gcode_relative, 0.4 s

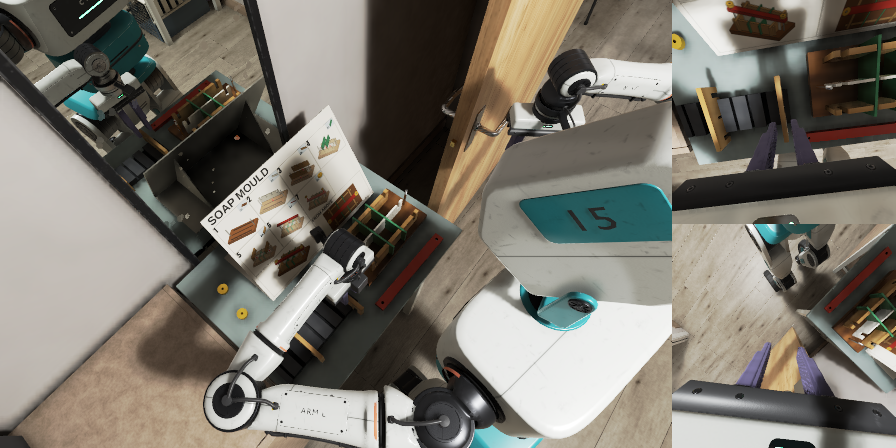R 305 -295 1085, 0 0 -100, 70 71 0, 48. L 352 175 938, 0 0 -100, 19 -98 0, 26. Base. Camera 114 339 1856, 39 -25 -89, -62 -78 -5

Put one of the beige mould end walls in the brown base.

T2 G91 G1 X0.1 Y-0.1 Z-5.4
